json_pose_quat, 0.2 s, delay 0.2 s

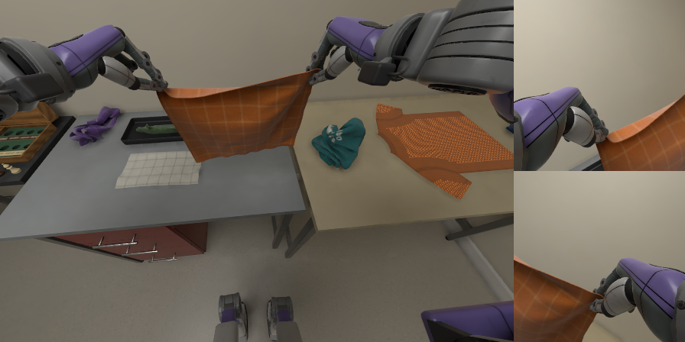R 480 -149 1172, 49 21 -85, 84 14 52, 0, tips 18 41 125, 25 50 126, 6 42 123, -10 43 56. L 479 149 1172, 45 -42 -79, -83 13 -54, 0, tips 11 -42 124, 21 -45 124, 6 -51 127, -10 -43 55. Base. Head -5 55. Camera 142 -6 1340, 57 -5 -82, -9 -100 0
{"right": {"position": [0.480, -0.149, 1.172], "rotation": [0.127, 0.608, 0.744, 0.246], "gripper": 0.000, "thumb": [0.018, 0.041, 0.125], "index": [0.025, 0.050, 0.126], "middle": [0.006, 0.042, 0.123], "ring": [-0.010, 0.043, 0.056]}, "left": {"position": [0.479, 0.149, 1.172], "rotation": [0.053, -0.578, 0.749, -0.321], "gripper": 0.000, "thumb": [0.011, -0.042, 0.124], "index": [0.021, -0.045, 0.124], "middle": [0.006, -0.051, 0.127], "ring": [-0.010, -0.043, 0.055]}, "base": [0.000, 0.000, 0.000], "head": [-0.086, 0.958]}

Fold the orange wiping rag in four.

{"right": {"position": [0.481, -0.149, 1.172], "thumb": [0.019, 0.071, 0.111], "index": [0.019, 0.034, 0.118], "middle": [0.004, 0.033, 0.117], "ring": [-0.010, 0.043, 0.055]}, "left": {"position": [0.480, 0.150, 1.172], "rotation": [0.053, -0.578, 0.748, -0.320], "thumb": [0.019, -0.071, 0.111], "index": [0.019, -0.034, 0.119], "middle": [0.005, -0.034, 0.117], "ring": [-0.010, -0.042, 0.056]}}
